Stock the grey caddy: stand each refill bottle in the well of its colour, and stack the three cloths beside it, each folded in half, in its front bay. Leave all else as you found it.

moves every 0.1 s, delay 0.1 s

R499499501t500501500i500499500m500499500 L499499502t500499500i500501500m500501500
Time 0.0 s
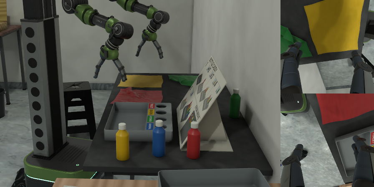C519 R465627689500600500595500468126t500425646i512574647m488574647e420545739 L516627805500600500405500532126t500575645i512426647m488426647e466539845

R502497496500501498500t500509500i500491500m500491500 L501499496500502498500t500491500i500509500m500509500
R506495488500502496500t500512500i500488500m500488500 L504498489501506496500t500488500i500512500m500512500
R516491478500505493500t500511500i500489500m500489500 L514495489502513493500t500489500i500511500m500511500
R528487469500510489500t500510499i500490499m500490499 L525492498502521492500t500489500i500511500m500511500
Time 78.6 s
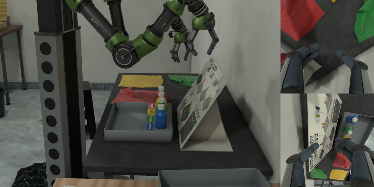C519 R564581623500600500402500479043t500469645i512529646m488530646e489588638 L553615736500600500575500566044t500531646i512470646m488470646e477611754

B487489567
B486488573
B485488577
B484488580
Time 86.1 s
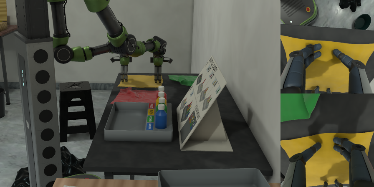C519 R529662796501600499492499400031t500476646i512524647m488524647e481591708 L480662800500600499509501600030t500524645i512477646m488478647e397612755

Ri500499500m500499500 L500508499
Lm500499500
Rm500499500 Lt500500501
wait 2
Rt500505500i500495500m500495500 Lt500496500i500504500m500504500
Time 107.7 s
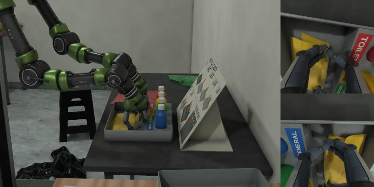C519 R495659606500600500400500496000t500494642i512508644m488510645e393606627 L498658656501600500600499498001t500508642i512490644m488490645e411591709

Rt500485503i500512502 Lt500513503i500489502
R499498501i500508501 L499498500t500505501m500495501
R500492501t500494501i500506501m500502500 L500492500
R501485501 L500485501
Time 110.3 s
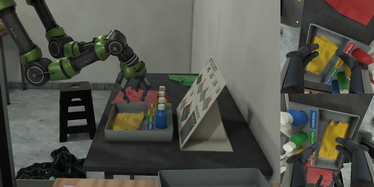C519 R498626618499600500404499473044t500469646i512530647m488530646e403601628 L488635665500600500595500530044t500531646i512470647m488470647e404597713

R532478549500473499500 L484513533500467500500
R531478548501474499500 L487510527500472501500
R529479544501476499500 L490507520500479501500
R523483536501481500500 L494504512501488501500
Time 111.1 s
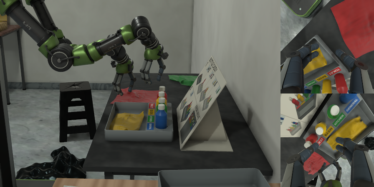C519 R516616642500600500426499432044t500469646i512530647m488530646e421589633 L483641678499600500573500568044t500531646i512470647m488470647e402599717

hold
L499499501
hold
B500499503
B501494510
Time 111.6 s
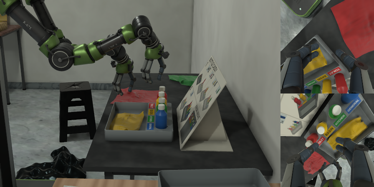C519 R516616643500600500427500432044t500469646i512530647m488530646e421589633 L483640678499600500573500568044t500531646i512470647m488470647e402599717

B501488522
B502482534
B503476546
B505470555
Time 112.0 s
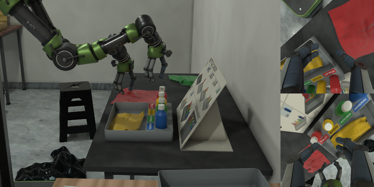C519 R520615652500600500433500426044t500469646i512530647m488530646e427589634 L484640684499600500567500574044t500531646i512470647m488470647e400599715

B506466564
B506463571
B507461576
B507459580
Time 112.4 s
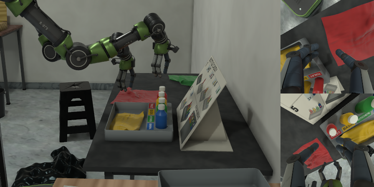C519 R527616673500600500449500414044t500469646i512530647m488530646e439589637 L486640698499600500551500586044t500531646i512470647m488470647e397599711

B508458581
B507458581
B507459579
B506461575
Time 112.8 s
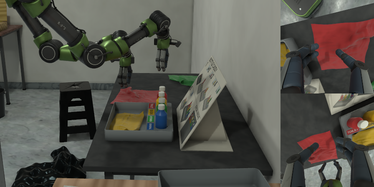C519 R529616702500600500473500404044t500469646i512530647m488530646e452589644 L483640715499600500527500596044t500531646i512470647m488470647e393599706

B506464569
B505468561
B505473552
B503478542
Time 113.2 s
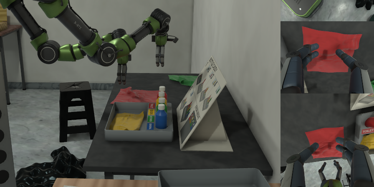C519 R527616719500600500488500401044t500469646i512530647m488530646e461589651 L479640725499600500512500599044t500531646i512470647m488470647e392599702

B502484532
B501490520
hold
hold
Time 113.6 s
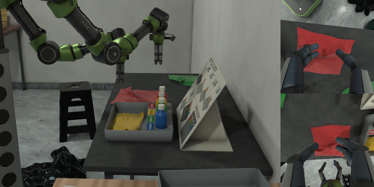C519 R525616727500600500495500400044t500469646i512530647m488530646e464589654 L477640729499600500505500600044t500531646i512470647m488470647e391599700

R498500500 B500500500
R498506500
R499515500
R499529500
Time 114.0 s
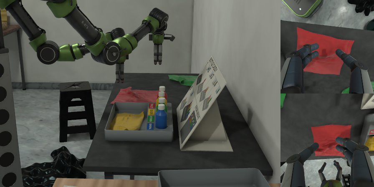C519 R524617727500600500495500400044t500469646i512530647m488530646e463590654 L477640729499600500505500600044t500531646i512470647m488470647e391599700

R498540501
R496548502
R496549502
R497542502
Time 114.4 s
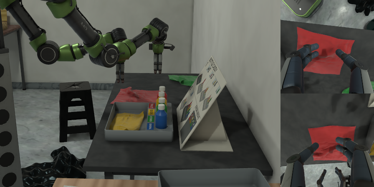C519 R524632727500600500495500400044t500469646i512530647m488530646e461592652 L477640729499600500505500600044t500531646i512470647m488470647e391599700

R497532501
R498518501
hold
R499501500
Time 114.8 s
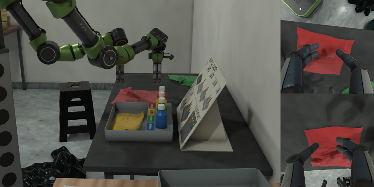C519 R524641728500600500495500400044t500469646i512530647m488530646e460593651 L477640729499600500505500600044t500531646i512470647m488470647e391599700

hold
hold
R499507496500502500500t500506500i500495500m500495500 L499507499500501500500t500495500i500505500m500506500
R500515491500503500500 L499516498500503500500
R500527486500505500500t500506500i500495500 L499527496499505500500t500495500i500505500m500506500
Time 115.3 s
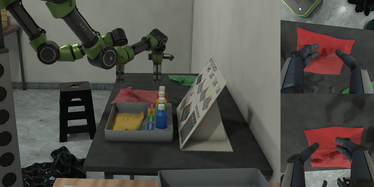C519 R524643727500600500493500400037t500473646i512527647m488527646e460594650 L477643729499600500506500600037t500528646i512473647m488474647e391600700

R501533483500506500500t500502500i500499500m500499500 L499533495499506499500t500497499m500503499
R500537483499506500500t500507498i500495499m500495499 L499537495499506499500t500490497i500507498m500508497
R500536485499506499500t500501500i500498500m500498500 L499537496499505499500t500497499i500502499m500503499
R499532490t500505499i500497500m500497500 L499533497500504500500t500493499i500506499m500506499
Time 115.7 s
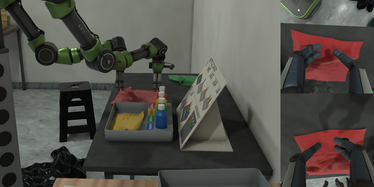C519 R524654722500600499487499401028t500478645i512523646m488523646e457596647 L477654728499600499513502599024t500520644i512479646m488480645e389601699

R499526494t500498501i500500501m500500501 L499527498t500504502i500498501m500497501
R499516498 L499517499i500498501
R499508499 Lm500496501
L499501500500500499500
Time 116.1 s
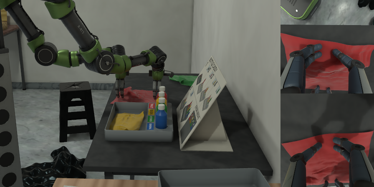C519 R524661720500600499485499401029t500477646i512523647m488523647e457597646 L477661727499600499515501599028t500523645i512478646m488478646e389601699

hold
Rt500498500
Ri500500499
hold
L499500500
R499502500 L499502500t500502500
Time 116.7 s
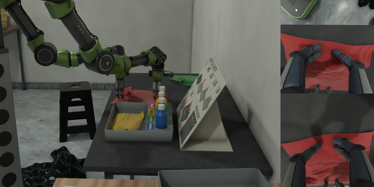C519 R524661720500600499485499401029t500477645i512523646m488523647e457597646 L477661727500600499515501599029t500523645i512477646m488477646e388601699

R499504500t500498500 L499504500
R499505500 L499506500
L499506500
R499506500t500497501
Ri500500501 Lt500503501
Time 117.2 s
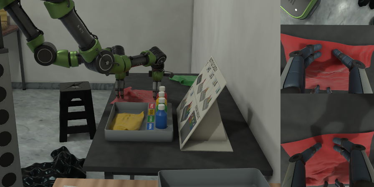C519 R524662720501600499485499401029t500477645i512523646m488523646e457597646 L477662727500600499515501599029t500523645i512478646m488478646e389601699

L499506500i500499501
hold
Rt500497502
hold
Rt500496502 Lt500503502m500499501
Rm500499500
Rt500504501i500495500m500495500 Lt500497501i500504501m500504500
Rt500504500 L499507500t500496500m500505500
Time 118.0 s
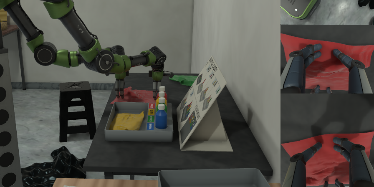C519 R524661720501600499485499401029t500478646i512523647m488524647e457597646 L477662727500600499515501599028t500523645i512477647m488478647e389601699

Rt500505500i500494500m500494500 Lt500495500i500505500m500506500
Rt500501499i500498499m500494499 Lt500499500i500501500m500505500
Rm500494500 Lm500505500
Rm500495500 Lm500505500
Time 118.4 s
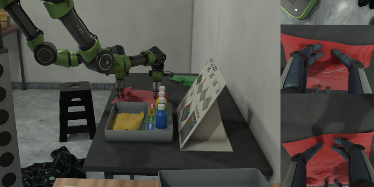C519 R524661721501600499485499401025t500479645i512524647m488517647e457597647 L477662727500600499515501599025t500522645i512477647m488484647e389601699

Rt500499500i500499500m500495500 Li500501500m500505500
Rt500503499i500497499m500497499 Lm500506500
Rt500512496i500491497m500491496
Rt500520492i500485495m500486494 Lt500495499i500504499m500505498
Rt500520492i500486495m500484494 Lt500487495i500510497m500511495
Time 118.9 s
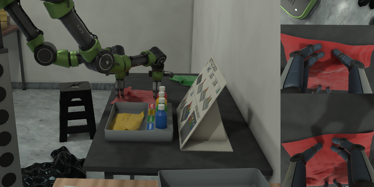C519 R524662720501600499485499401011t500487642i512517644m488512644e457597647 L477661727500600499515501599024t500523646i512478647m488486647e389601699

Ri500489497 Lt500479492i500516495m500516493
Rt500507498i500492498m500490497 Lt500479492i500515495m500515494
hold
Ri500493498m500490497 Lt500493497i500512497m500507497
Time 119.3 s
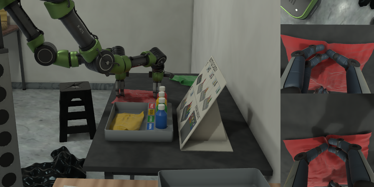C519 R524662720500600499485499401000t500494640i512512643m488508643e457597646 L477663727500600499515501599000t500505639i512488643m488499642e389601699

Rt500508497i500492498m500489497 Lt500494498i500509498m500508497
hold
Ri500491497m500488496 Lt500493498i500509498
Rt500509496 Li500509498m500509497
R499503500i500491497m500488496 L498502502t500492497i500510498
R498496500 L498495502t500492496i500510497m500510496
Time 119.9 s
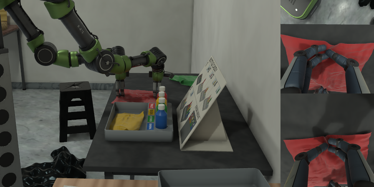C519 R525662720500600499485499401000t500493641i512510644m488508644e457597646 L477662727500600498515502599000t500505640i512490644m488500644e389601699

R498488500500500501500t500510496 L499487502t500491496i500511497
R499477501m500487495 L499476501m500510495
R499467500t500511495i500492497 L500467499t500490496i500508497m500511495
R498460499501499500500i500491497m500486494 L498460498t500490495
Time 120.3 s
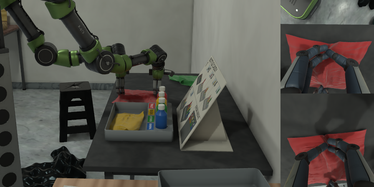C519 R525657721500600499485499401000t500493641i512509644m488507645e457597646 L477656728500600499515501599000t500505641i512493644m488500644e388601699

R498455499501497500500t500512495 L499455498t500489495i500509497
R499448499500495500500 L499447499m500511495
R499442498500494500500m500485493 L499442499501500500500i500509496
R495440489i500491496 L497441495501502500500t500488494m500512494
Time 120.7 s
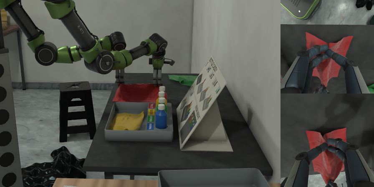C519 R524640720500600500490500401000t500494642i512509644m488508646e458597646 L477640727500600499515501599000t500504641i512494644m488500644e390600699

R491445478500499500500t500513494 L493446488501506501500i500509496
R484461462500506500500 L489461479501510501500
R479477449500511500500 L486477471501514501500m500512494
R475490441500515501500i500491496m500486494 L484490467500516500500
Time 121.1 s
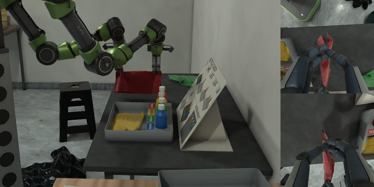C519 R519625707500600500484500401000t500495641i512508644m488506645e454600641 L474625720500600500526500596000t500504641i512494644m488501644e390600697

R475495438500517501500 L483496466500518500500
R474497439500518501500 L484497466499518500500i500510495
R474498439499518500500t500512494i500490496 L485498466499518500500
R473498440499518500500m500486493 L486498465500517500500
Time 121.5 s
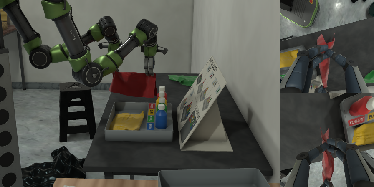C519 R512624690500600501467501406000t500495642i512508644m488505645e442608628 L469624710500600500543500590000t500504641i512494644m488501645e383604694

R472498439499518500500 L486498465500517500500
R472498439499518501500 L486498464500517500500
R471498440499518500500 L487497464499518500500
R472497443499517500500 L487497465499517500500
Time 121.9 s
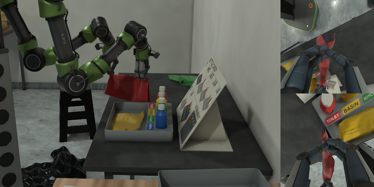C519 R501623667500600501446501416000t500495642i512507644m488505645e428612617 L464623697500600500563500578000t500504641i512494644m488501645e377606691

R473498447499516500500 L489497467500516500500
R478498456499513500500 L490498473500513500500
R483498467499510500500 L493498480500510500500
R490499481 L495500489
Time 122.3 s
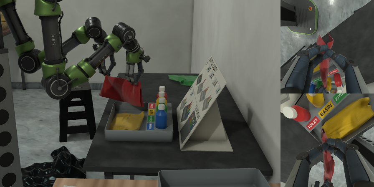C519 R494623654500600501435500424000t500495642i512507644m488505645e415612610 L461623689500600501573500569000t500504641i512494644m488501645e374607689

hold
hold
hold
hold
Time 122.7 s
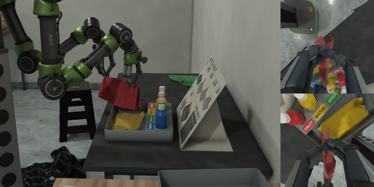C519 R493623652500600500433500426000t500495642i512507644m488505645e413612610 L461623687500600500574500567000t500504641i512494644m488501645e373608688

hold
B500501498
B500504492
B499510481
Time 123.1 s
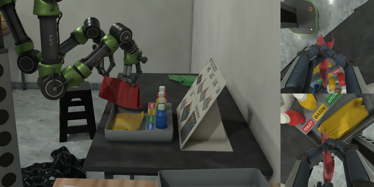C519 R493623650500600500432500427000t500495642i512507644m488505645e413612610 L461623686500600500575500566000t500504641i512494644m488501645e373608689

R498499500 B499517469
R497498500500500500500 B499523457
B500528448
L498499501 B500533439
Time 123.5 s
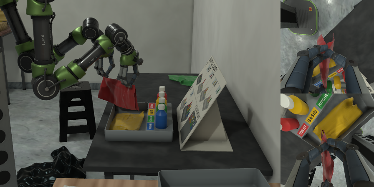C519 R487623643500600500425500434000t500495642i512507644m488505645e403612611 L460623682500600500582500558000t500504641i512494644m488501645e373608694

B500537432
B500540425
B500541421
B500543419
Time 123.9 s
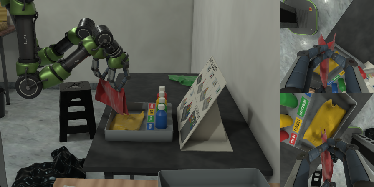C519 R475623630500600500412500452000t500495642i512507644m488505645e386612616 L456623674500600500592500539000t500504641i512494644m488501645e374608704

B500543418
B500543419
B500541422
B500539428
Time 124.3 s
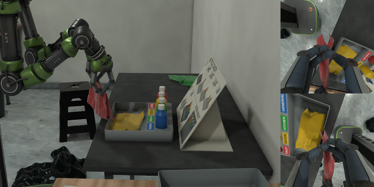C519 R458623618500600500404500473000t500495641i512507644m488504645e369612626 L450623666500600500599500517000t500504641i512494644m488501645e377608714

B500535434
B500531441
B500526450
B500521461
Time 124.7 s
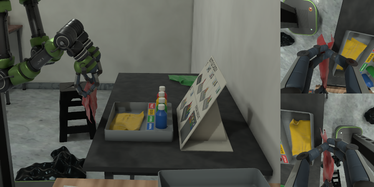C519 R444623613500600500400500491000t500495641i512508644m488504645e358612636 L445623661500600500600500499000t500504641i512494644m488501645e382608721

B499515472
B499508483
hold
hold
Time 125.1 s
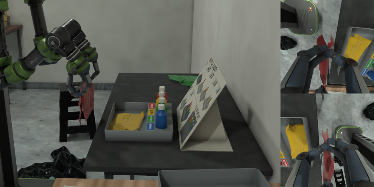C519 R440623612500600500400500496000t500495641i512508644m488504645e355612640 L443623660500600500600500493000t500504641i512494644m488501645e383608723

hold
hold
hold
hold
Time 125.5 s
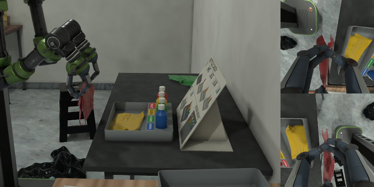C519 R440623611500600500400500496000t500495641i512508644m488504645e355612639 L443623659500600501600500494000t500504641i512494644m488501645e383608723

hold
hold
hold
hold
